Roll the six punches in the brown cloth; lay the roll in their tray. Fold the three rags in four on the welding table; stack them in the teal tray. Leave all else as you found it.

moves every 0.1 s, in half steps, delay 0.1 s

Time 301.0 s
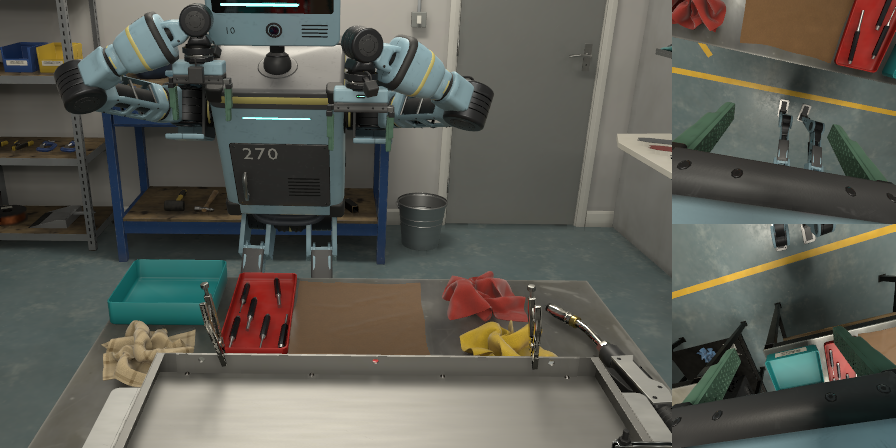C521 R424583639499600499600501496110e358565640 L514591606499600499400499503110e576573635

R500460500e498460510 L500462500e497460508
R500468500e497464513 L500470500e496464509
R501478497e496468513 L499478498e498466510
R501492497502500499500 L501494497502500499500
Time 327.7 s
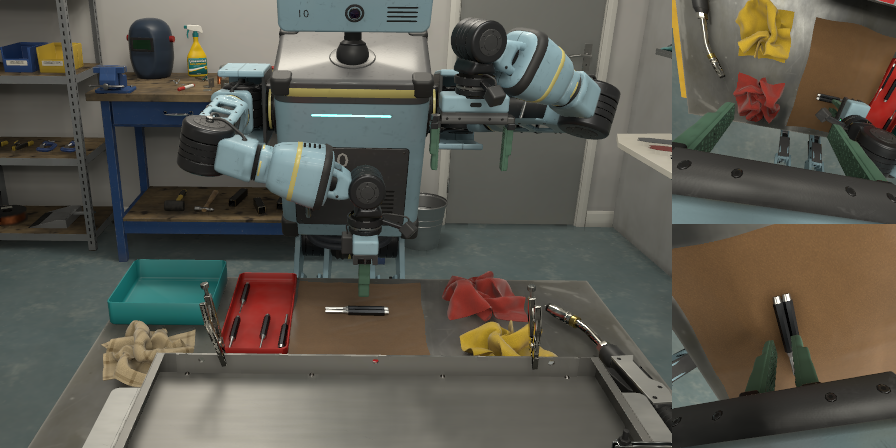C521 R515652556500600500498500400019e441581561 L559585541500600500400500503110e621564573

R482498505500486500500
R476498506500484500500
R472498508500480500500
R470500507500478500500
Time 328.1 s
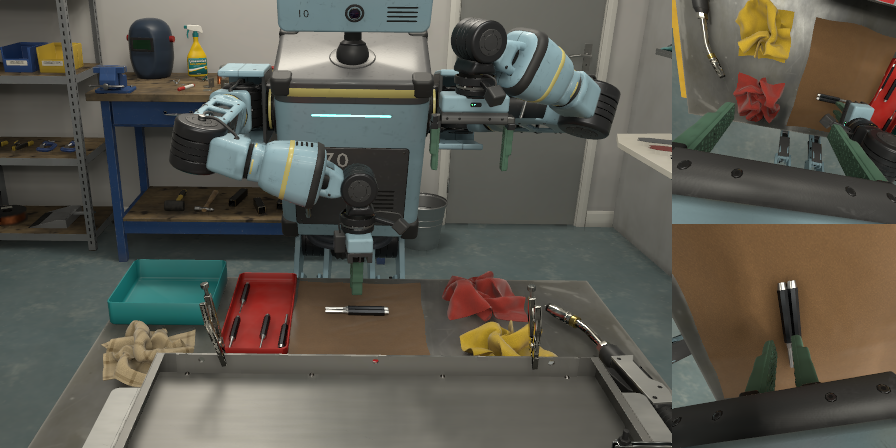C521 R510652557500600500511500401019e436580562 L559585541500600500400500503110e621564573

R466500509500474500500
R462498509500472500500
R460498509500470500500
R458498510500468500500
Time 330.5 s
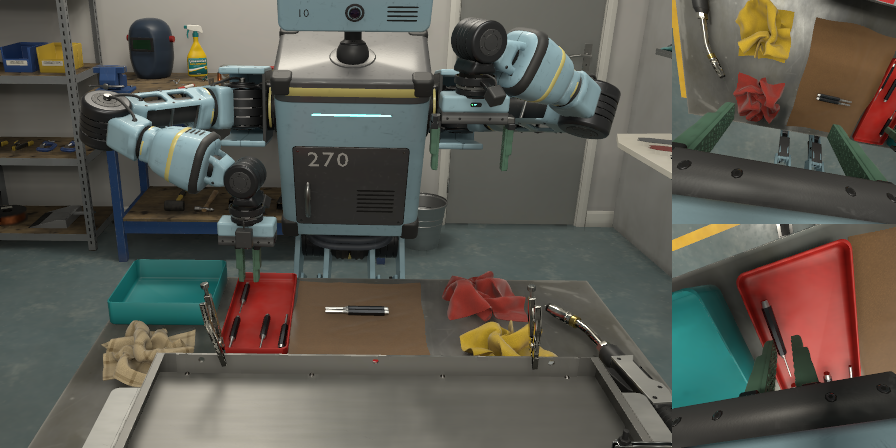C521 R456654569500600500600500495019e386576588 L559585541500600500400500503110e621564573

R492530502
R497526499500498500500e504506495
R499520498
R500516500
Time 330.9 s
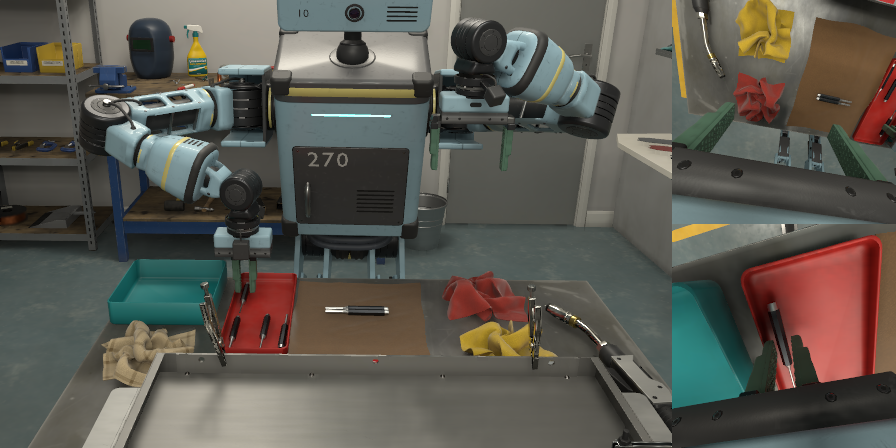C521 R455659569500600500600500498019e386578588 L559585541500600500400500503110e621564573

R501512502
R500510500
hold
hold
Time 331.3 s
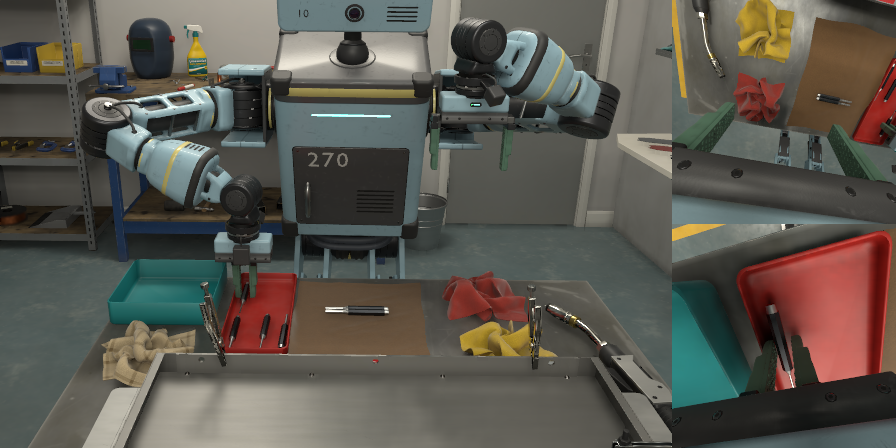C521 R455661569500600500600500498019e387579588 L559585541500600500400500503110e621564573

hold
R500500500500500500481
hold
hold
hold
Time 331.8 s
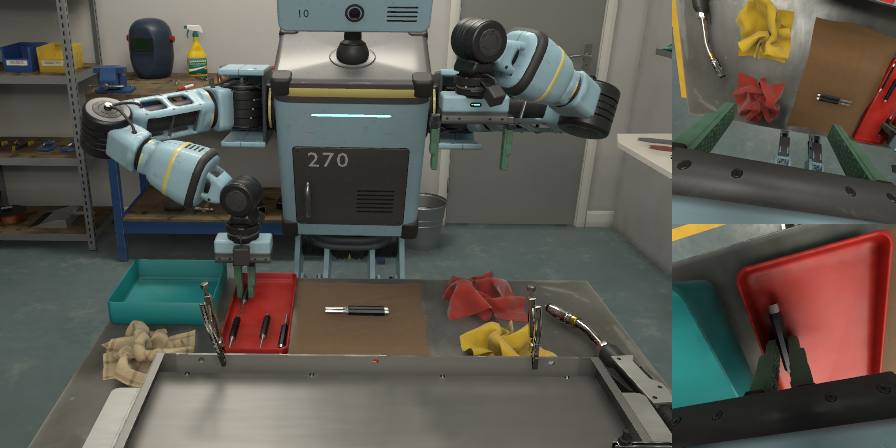C521 R455661569500600500600500498012e387579588 L559585541500600500400500503110e621564573

hold
hold
R500482500
R502466499500502500500
R503456501
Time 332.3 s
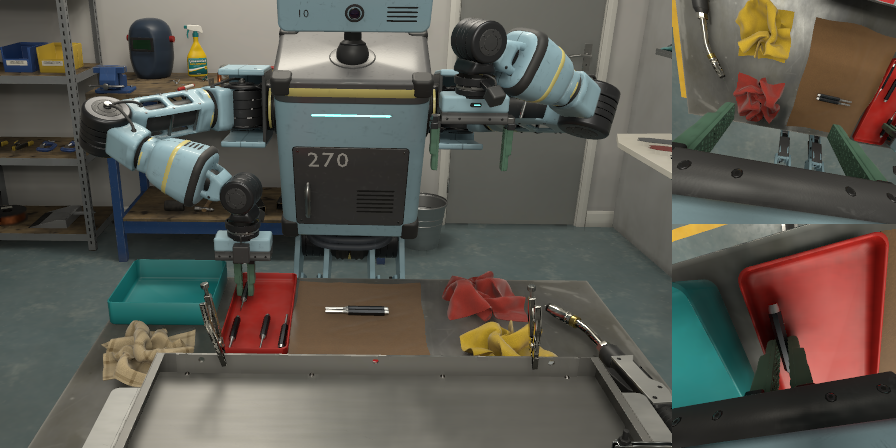C521 R455659569500600500600500498012e386578588 L559585541500600500400500503110e621564573

R504458500500502500500
R504472500500504500500
R506486499500506500500
R511496499500510500500
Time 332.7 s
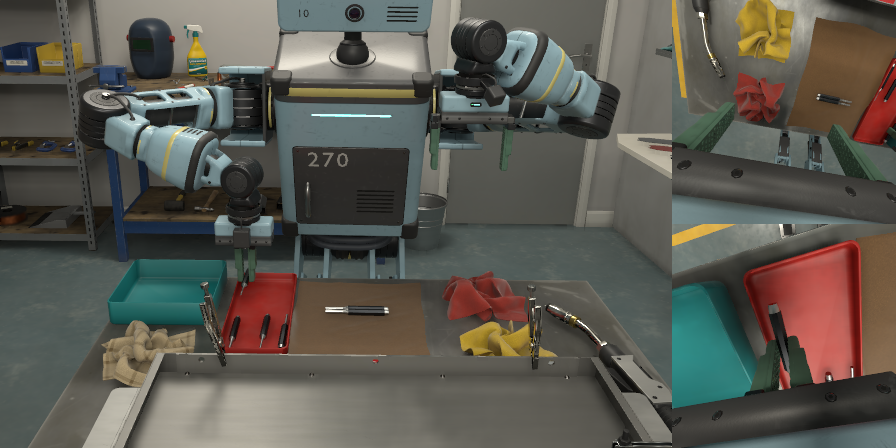C521 R456652569500600500600500495012e386575589 L559585541500600500400500503110e621564573

R516498496500512500500
R521498496500516500500
R525496496500520500500
R529498496500522500500
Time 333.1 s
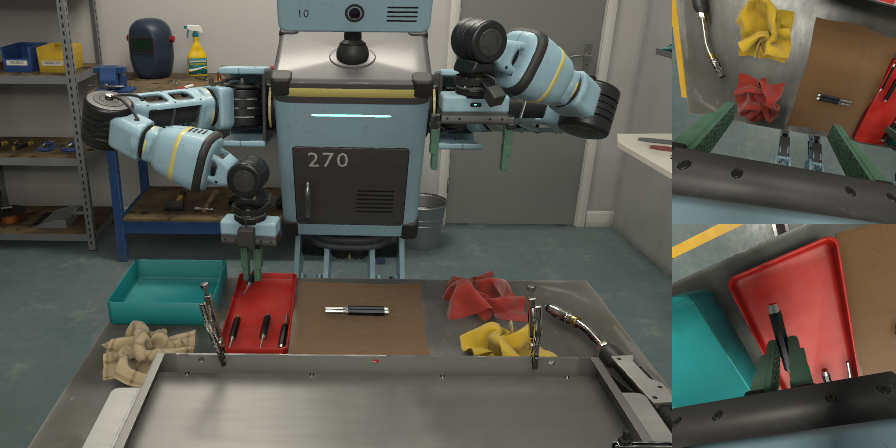C521 R460651568500600500599500485012e388575586 L559585541500600500400500503110e621564573

R533498494500524500500e529494474
R537498492500526500500
R538498491500528500500
R541498492500532500500
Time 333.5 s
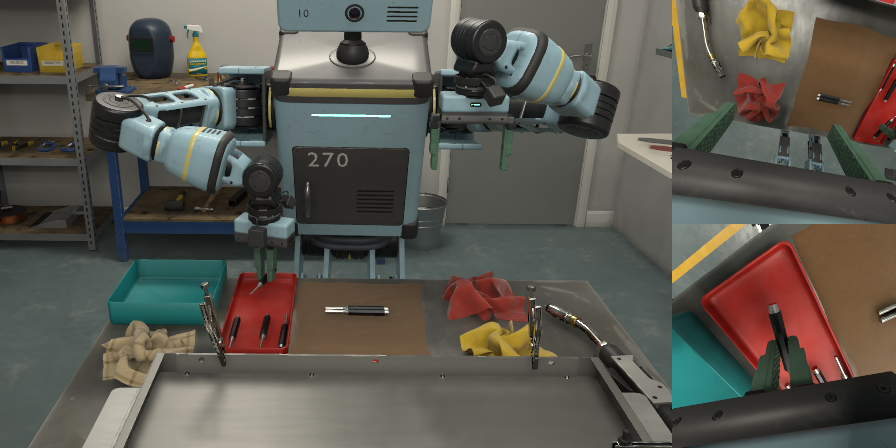C521 R467651567500600500594500467012e394574581 L559585541500600500400500503110e621564573

R544498493499534498500
R546500494499534498500
R547500491500534500500
R549498490500536500500e549498472
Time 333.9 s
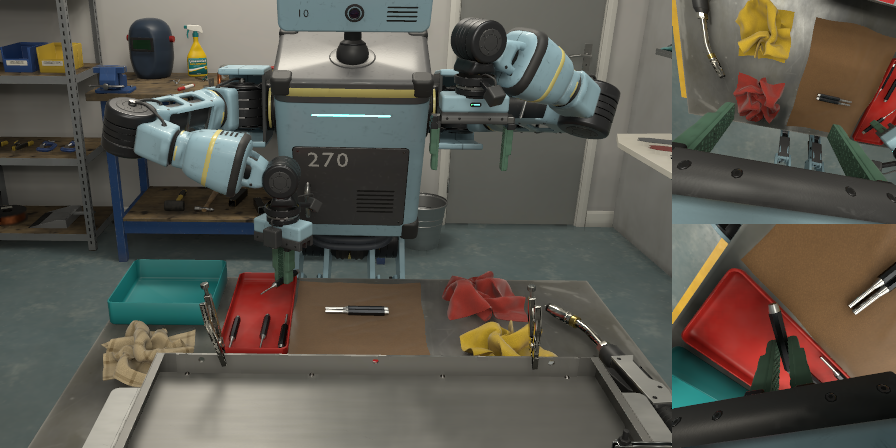C521 R477651565500600500583500444012e402576575 L559585541500600500400500503110e621564573

R550498492500536500500
R550498492499536498500
R550498492499536498500
R550498492500536500500
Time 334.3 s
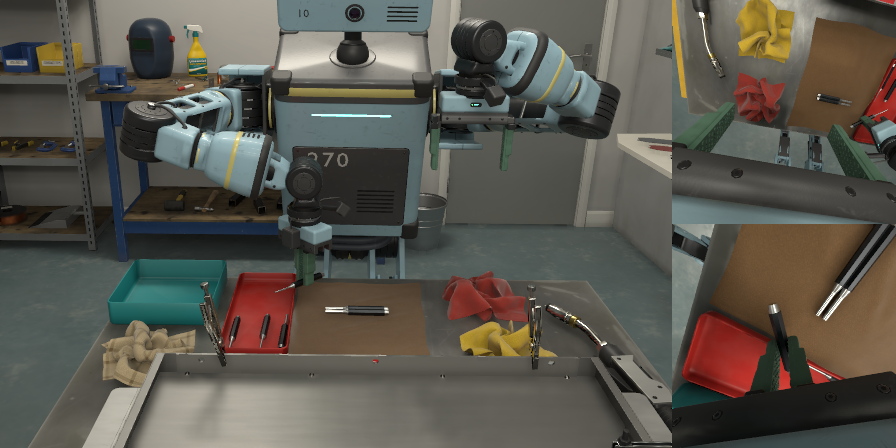C521 R487651563500600500565500424012e413576569 L559585541500600500400500503110e621564573

R550500492500536500500
R548500493499536498500
R546498492499536498500
R544498493500534500500e545498488
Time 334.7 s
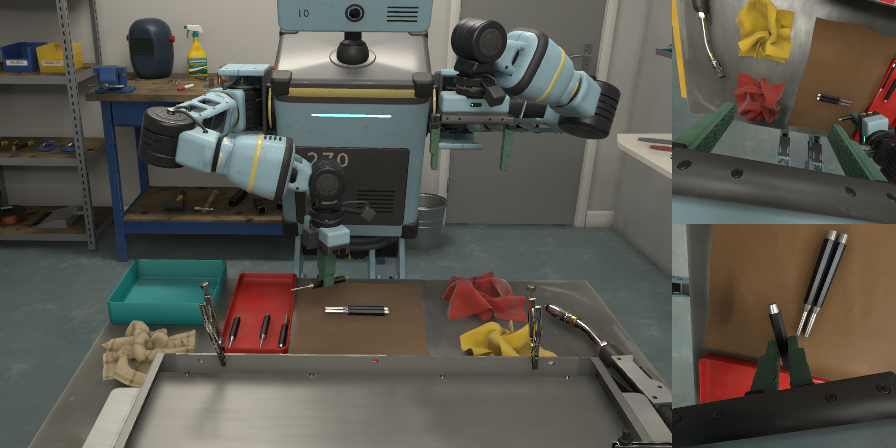C521 R498650561500600500542500409012e423578565 L559585541500600500400500503110e621564573

R545500495500532500500
R543500496500530500500
R538500496499528498500
R534500496499526498500
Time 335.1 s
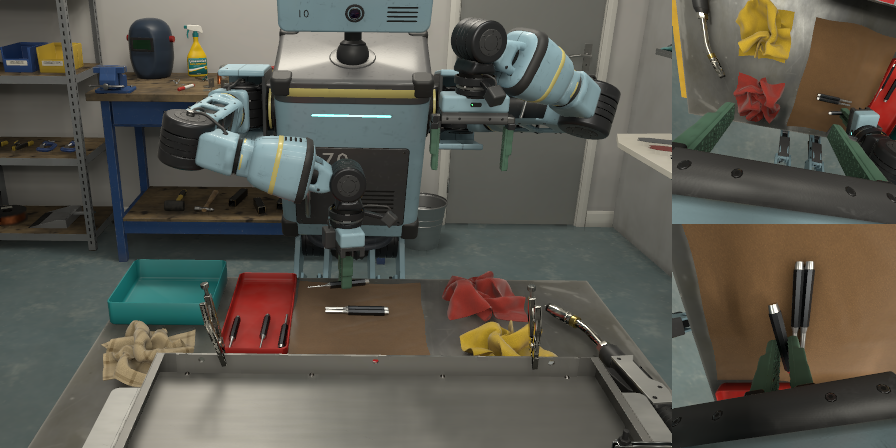C521 R508650559500600500516500401012e434578562 L559585541500600500400500503110e621564573

R530502498500524500500
R529514499500522500500
R527526500500518500500
R518532500500512500500
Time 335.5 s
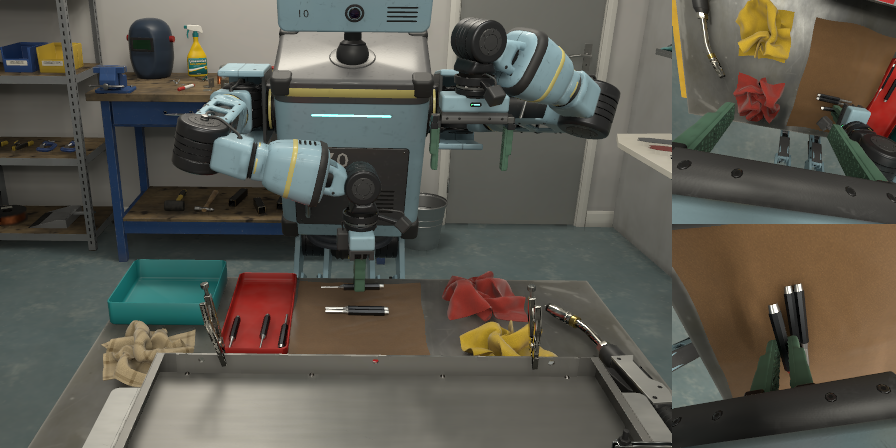C521 R514653559500600500501500400012e439580562 L559585541500600500400500503110e621564573

R509530500500508500500
R503524501
R500518500
R500512500
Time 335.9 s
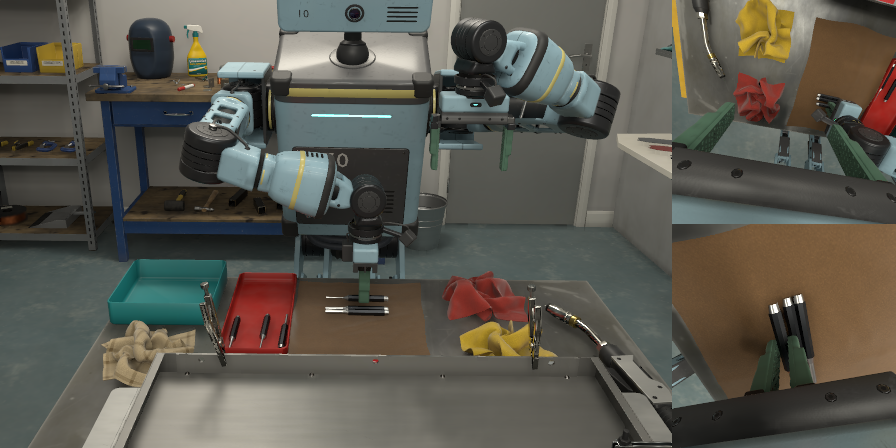C521 R516658559500600500496500400012e442584562 L559585541500600500400500503110e621564573

R500506500
R500502500
hold
hold
R500500500500500500510
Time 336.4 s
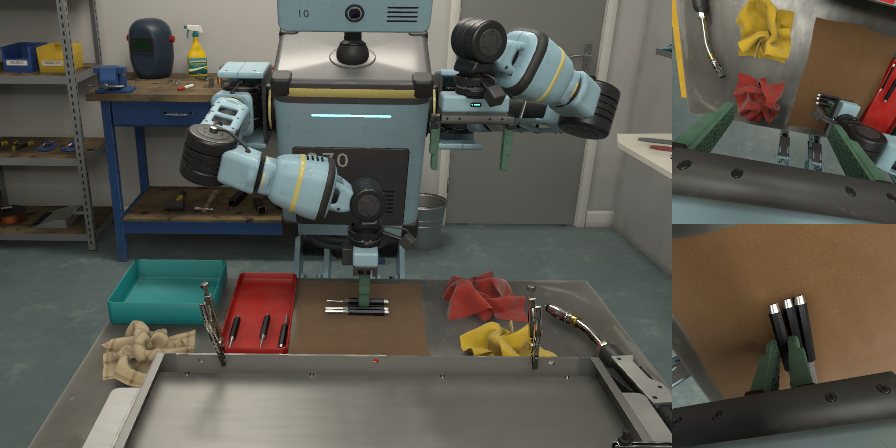C521 R516660559500600500496500400012e442585562 L559585541500600500400500503110e621564573

R500500500500500500507
hold
hold
hold
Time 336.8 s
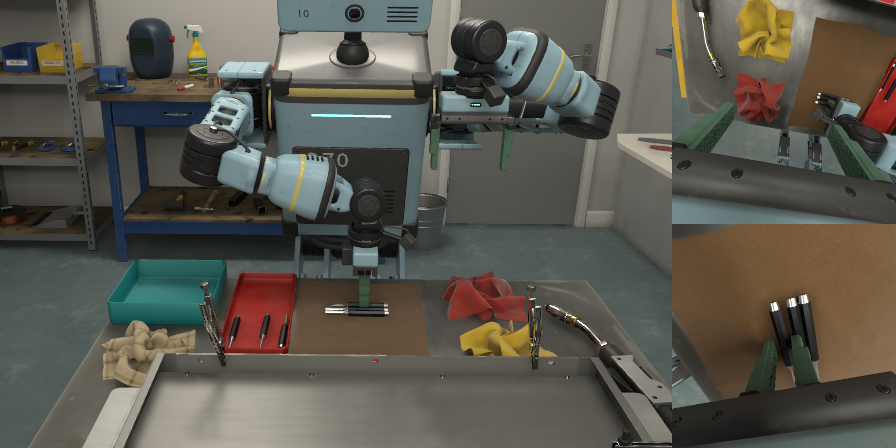C521 R516660559500600500496500400019e442585562 L559585541500600500400500503110e621564573

hold
R500488500
R500476500
R500468500
R500470500
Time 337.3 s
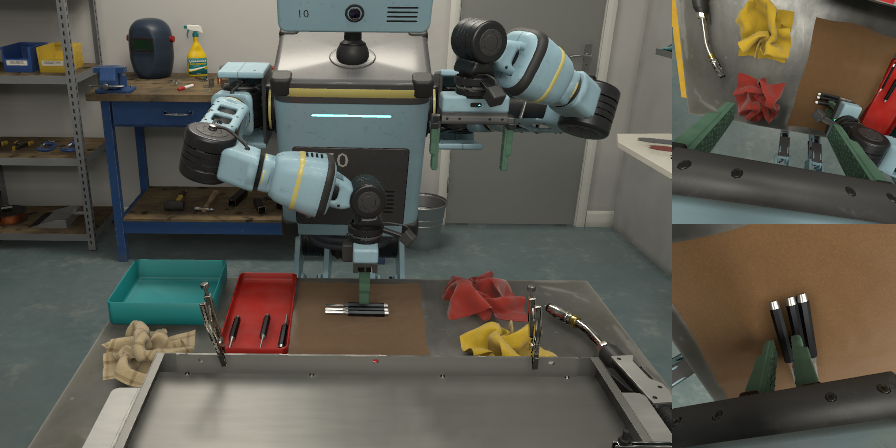C521 R516657559500600500496500400019e442584562 L559585541500600500400500503110e621564573

R499480498
R498490496500498500500
R494496497500494500500
R490496494500490500500
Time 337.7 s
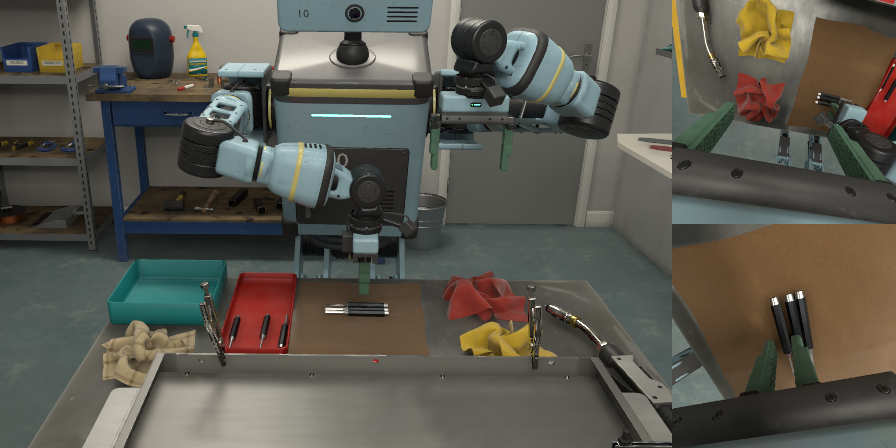C521 R515653559500600500497500400019e441581561 L559585541500600500400500503110e621564573

R486498491500486500500
R485498488500484500500
R481498485500480500500
R477498482500476500500
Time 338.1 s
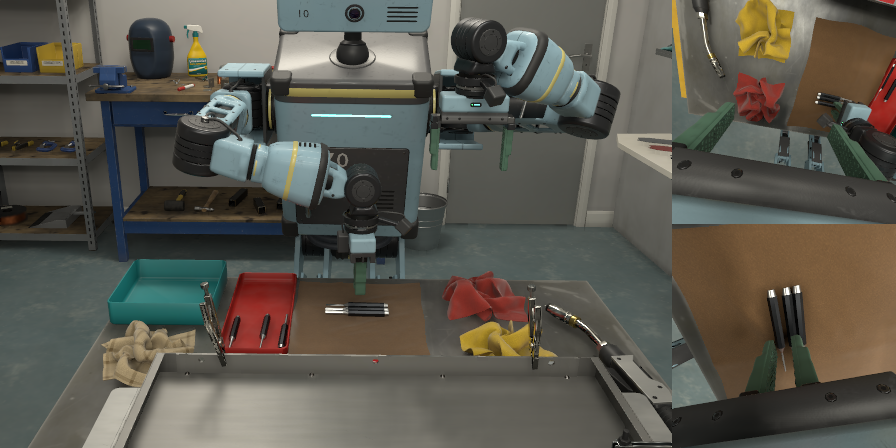C521 R513652557500600500506500400019e438581562 L559585541500600500400500503110e621564573

R474500480500474500500
R472500481500472500503e477490503
R468498478500470500500
R470498477500468500500
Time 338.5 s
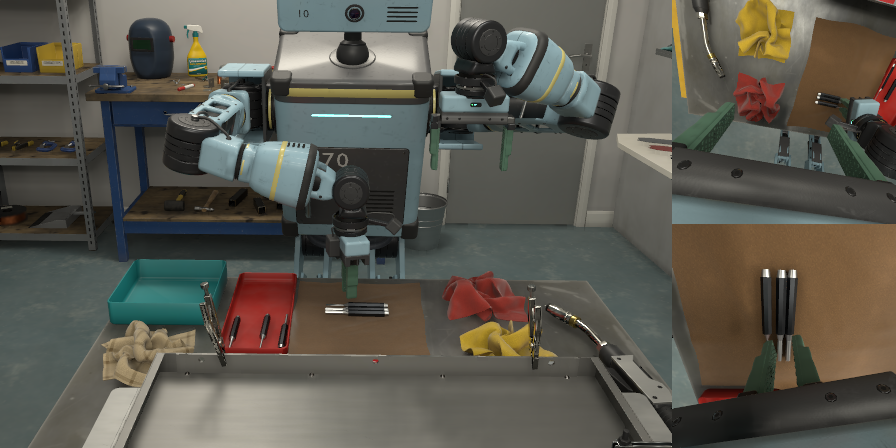C521 R507652553500600500525500403022e433580562 L559585541500600500400500503110e621564573

R467498476500468500500
R466498477501466502500
R462498475501464502500
R463500476500462500500
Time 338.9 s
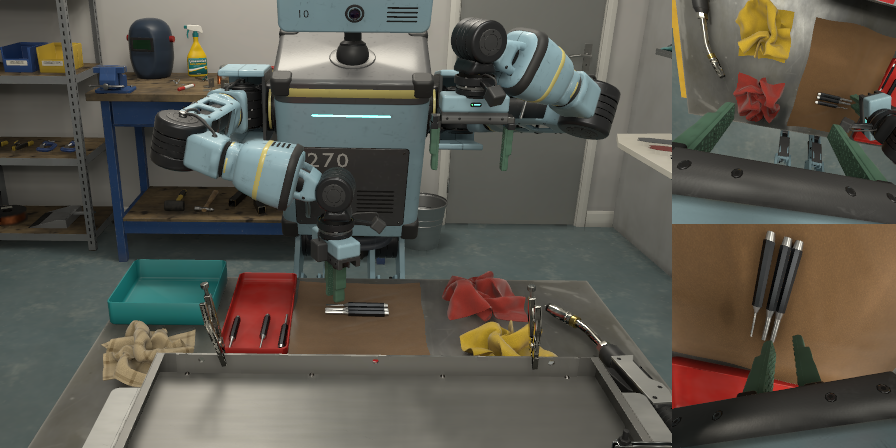C521 R500651548500600500548500413022e428579564 L559585541500600500400500503110e621564573

R462500475500462500500
R462500475498462501500
R463500476498462501500
R462500479500464500500
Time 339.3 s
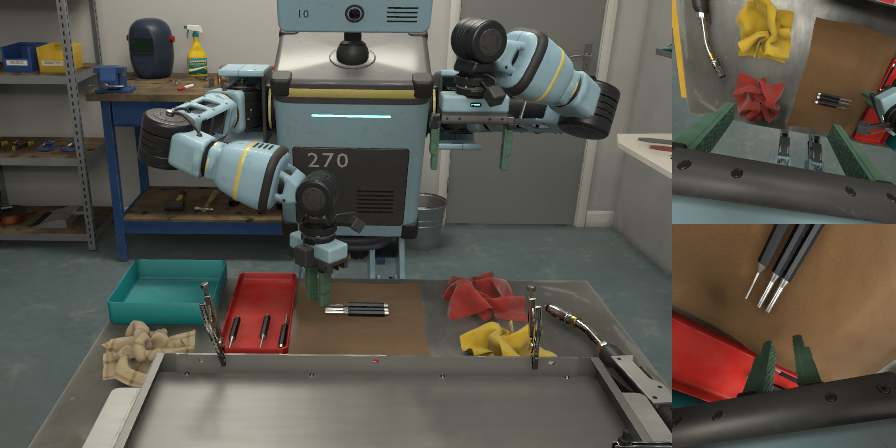C521 R492651543500600500571500430022e421578565 L559585541500600500400500503110e621564573

R462500479500464500500
R462500479500464500500
R463500481501466502500
R465500484501466502503
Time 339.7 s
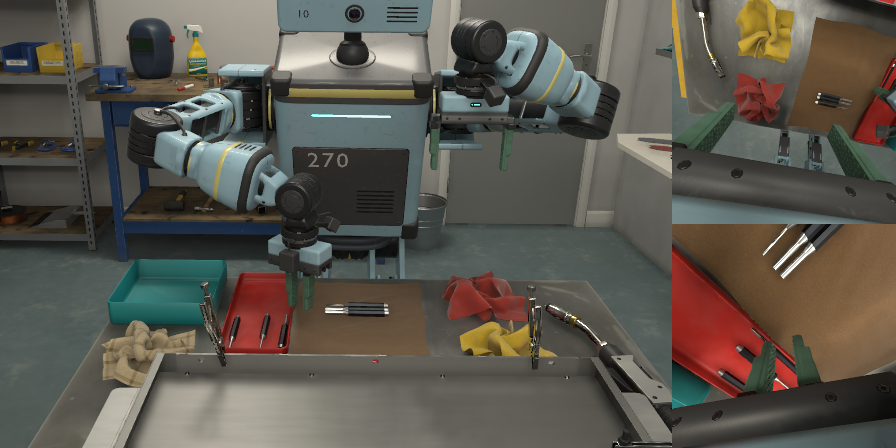C521 R484651538500600500588500452022e415578568 L559585541500600500400500503110e621564573

R466498486500468500500
R467498488500470500500
R469500491500472500500
R472502494500474500500
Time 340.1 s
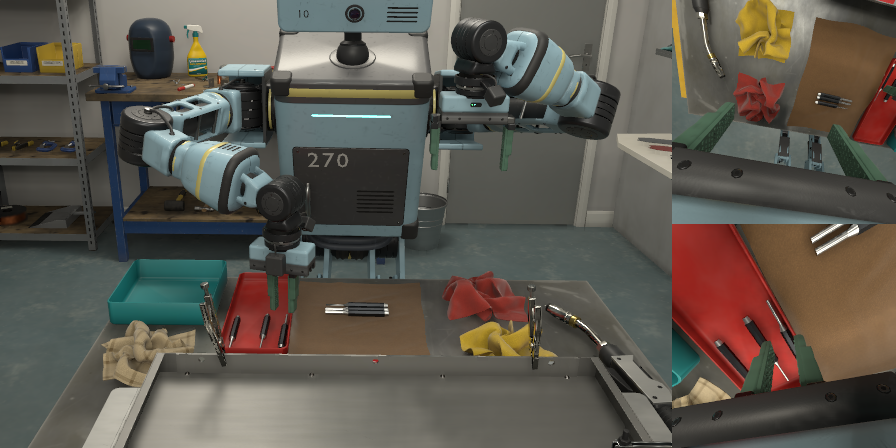C521 R476651535500600500597500474025e411578570 L559585541500600500400500503110e621564573

R473506496500476500500
R474512498500480500500e486498507
R478522500500484500500
R485530501500488500500
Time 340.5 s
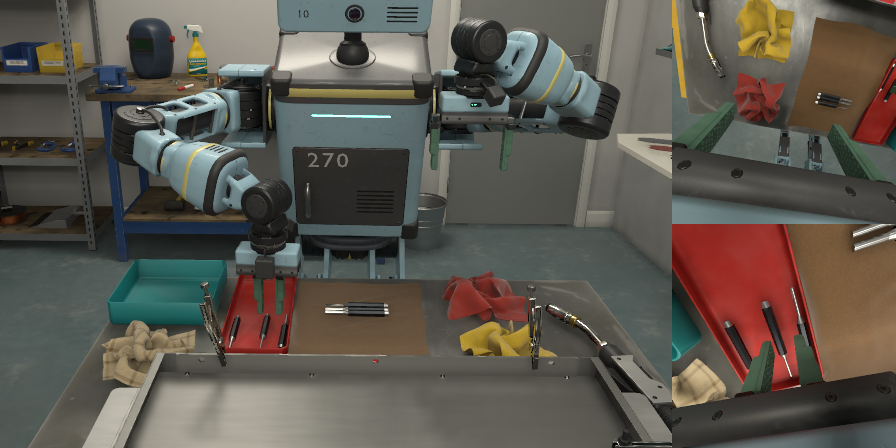C521 R470652534500600500600500492025e407578572 L559585541500600500400500503110e621564573

R492530502
R498526501
R500520500
R500518500
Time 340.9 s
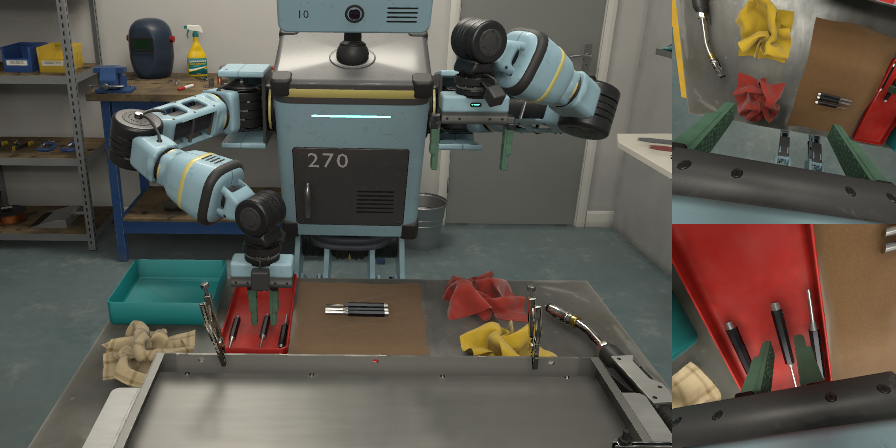C521 R468658535500600500600500497025e406581572 L559585541500600500400500503110e621564573

R500512500
R500508500
hold
hold
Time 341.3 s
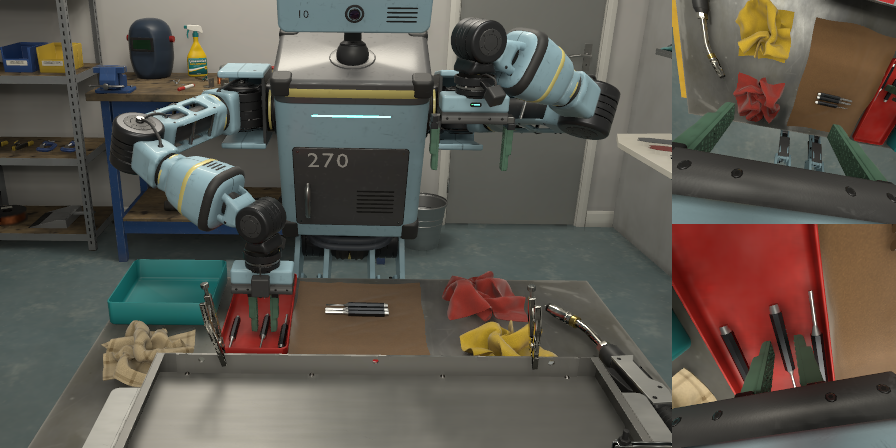C521 R468661535500600500600500497025e406583572 L559585541500600500400500503110e621564573

hold
R500500500500500500475
hold
hold
hold
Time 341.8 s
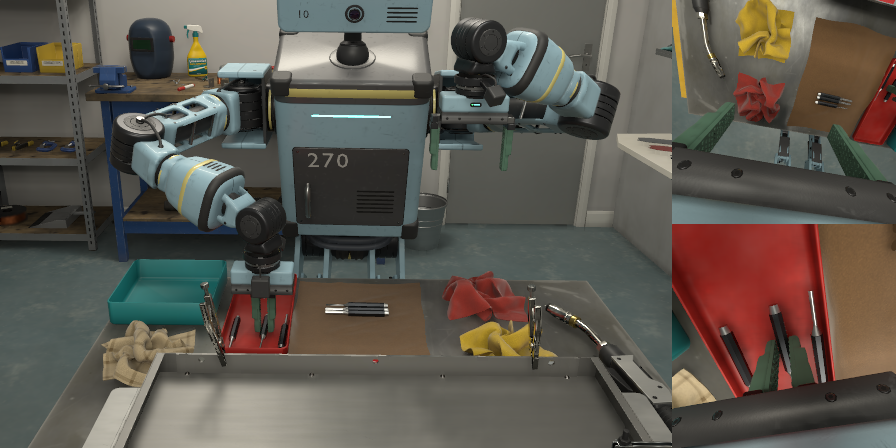C521 R468661535500600500600500497012e406583572 L559585541500600500400500503110e621564573

hold
hold
R502484499
R502466499
R502456499498502501500
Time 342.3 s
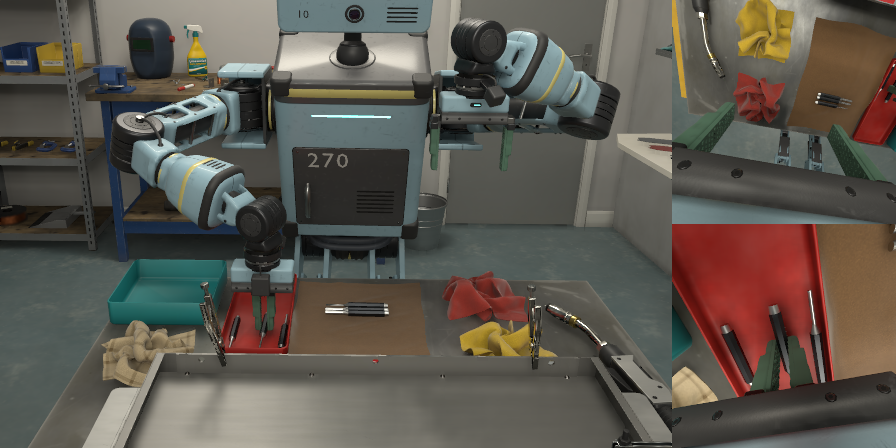C521 R468659535500600500600500497012e406582572 L559585541500600500400500503110e621565573

R503458501500504500500
R504470500500504500500
R505488502500506500500
R509496504500510500500
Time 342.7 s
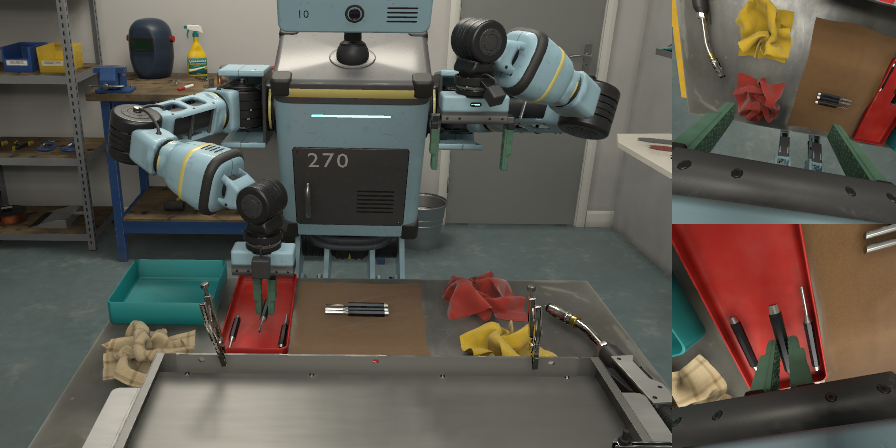C521 R469652535500600500600500494012e405578573 L559585541500600500400500503110e621564573

R513496507500512500500
R516496510500514500500
R517498511500518500500
R521498514500522500500
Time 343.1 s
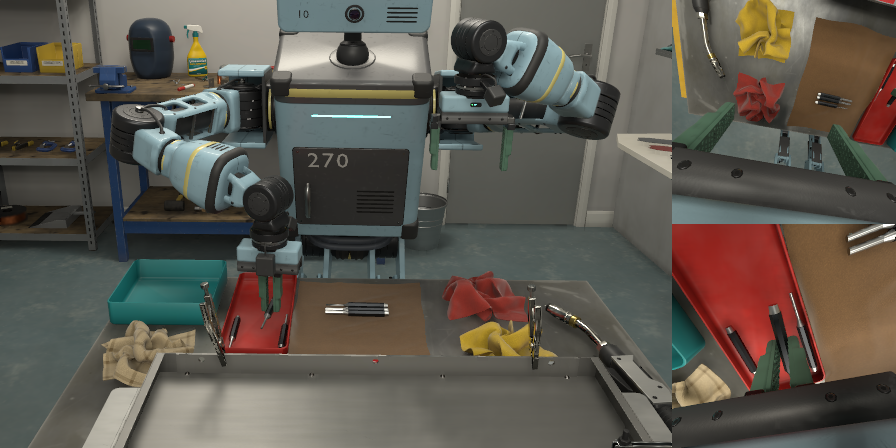C521 R472651536500600500599500484012e407578572 L559585541500600500400500503110e621564573

R524498517500524500500
R527498518500526500500e516492492
R528498519502530499500
R531498520502532499500
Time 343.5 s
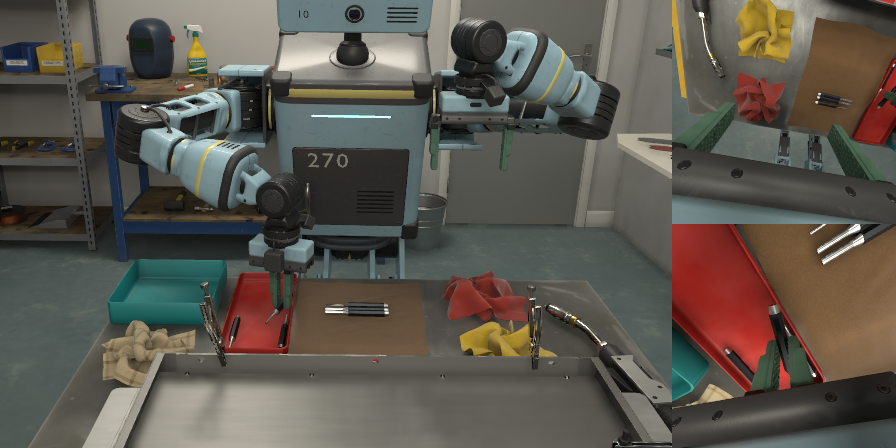C521 R477651540500600500594500466012e409578570 L559585541500600500400500503110e621564573

R532498522500532500500
R534498523500532500500
R536498522500534500500
R536500522500536500500
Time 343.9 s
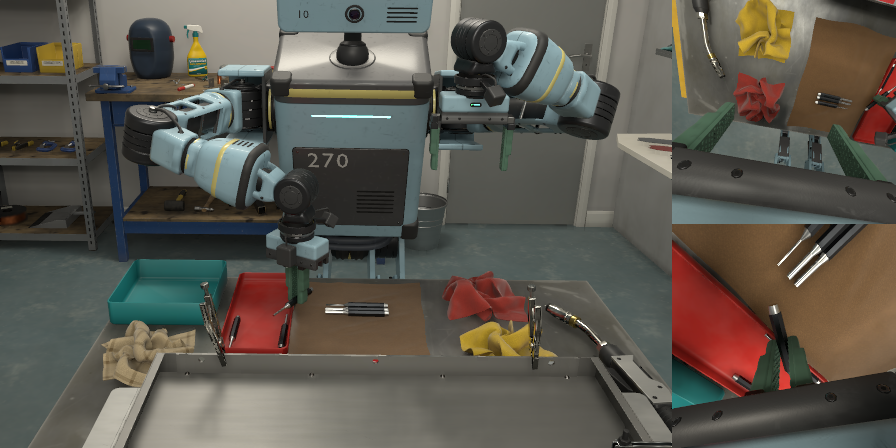C521 R484651544500600500583501444012e414578568 L559585541500600500400500503110e621564573

R537498524499538498500
R537498524499538498500
R539498523500536500500
R538500521500536500500e533496490
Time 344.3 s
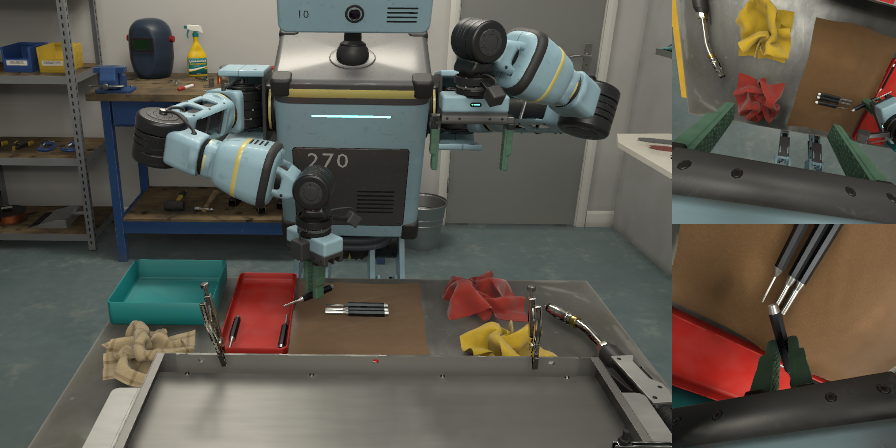C521 R492650549500600500564500423012e419578566 L559585541500600500400500503110e621564573

R537500519500536500500
R537498519500536500500
R537500519500534500500
R535500516499534498500
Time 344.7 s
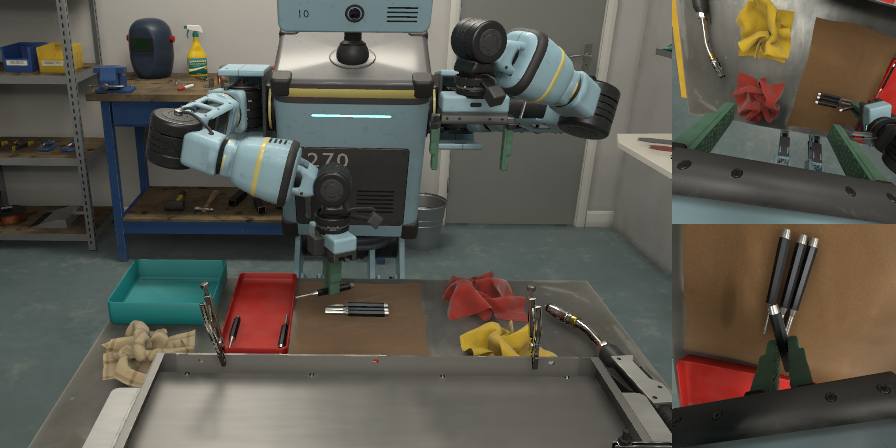C521 R500650553500600500541500409012e426578564 L559585541500600500400500503110e621564573

R534500514499532498500
R533498512500530500500
R531498511500528500500
R529500508500526500500
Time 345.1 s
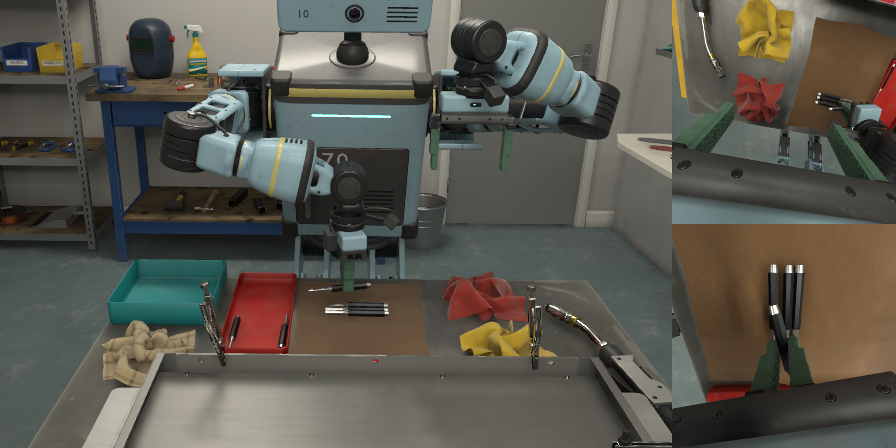C521 R508650556500600500519500402012e433579563 L559585541500600500400500503110e621564573

R527502504500524500500
R528512501500522500500
R525526501500520500500
R518532500500514500500
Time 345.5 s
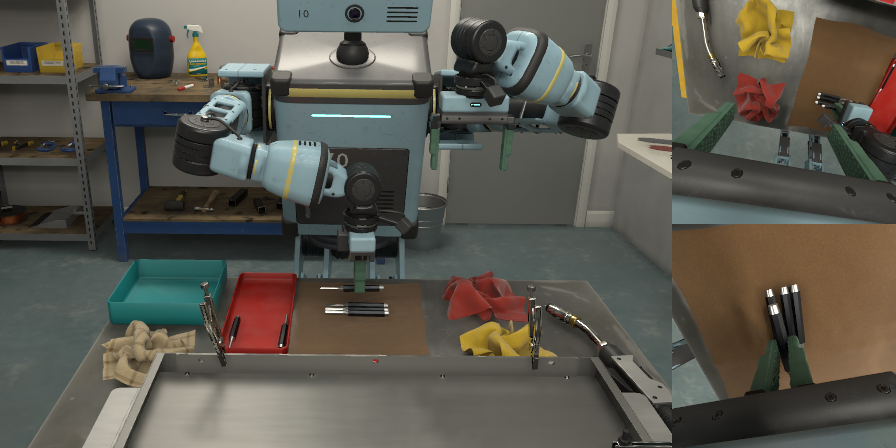C521 R514652557500600500501500400012e439580562 L559585541500600500400500503110e621564573

R509528500499506498500
R502520499499502498500
R500516500
R500512500e504500500
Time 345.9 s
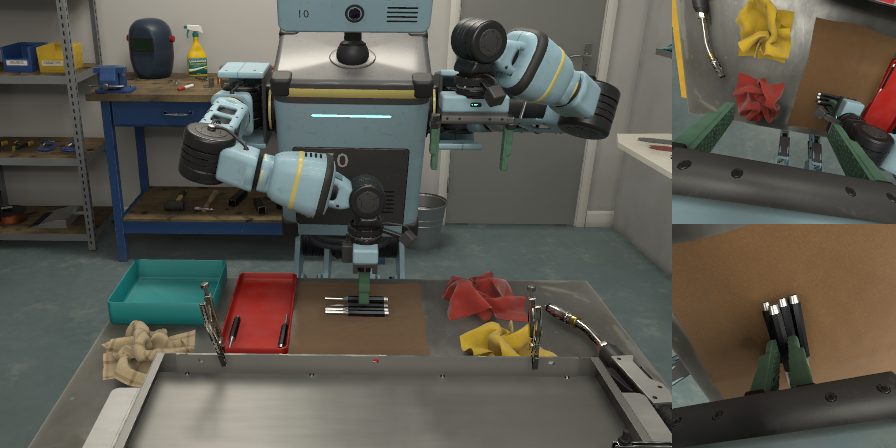C521 R515658557500600500496500400012e441584562 L559585541500600500400500503110e621564573

R501508502
R500502500
hold
hold
R500500500500500500510
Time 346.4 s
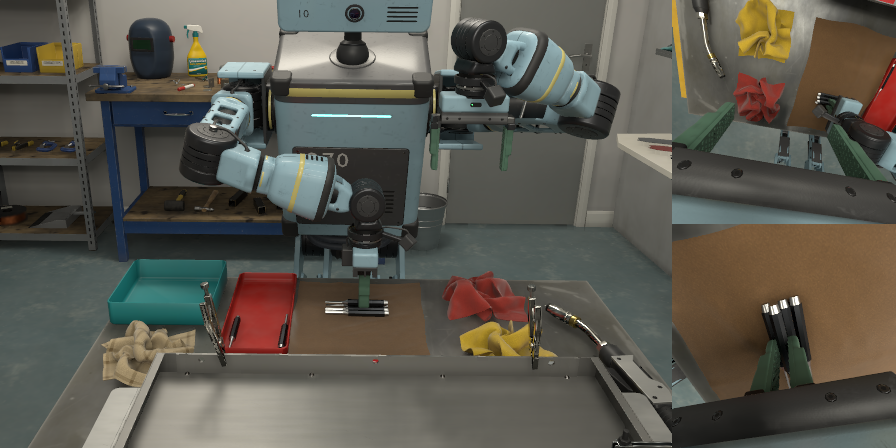C521 R515659557500600500496500400012e442585562 L559585541500600500400500503110e621564573

R500500500500500500507
hold
hold
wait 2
R500488500
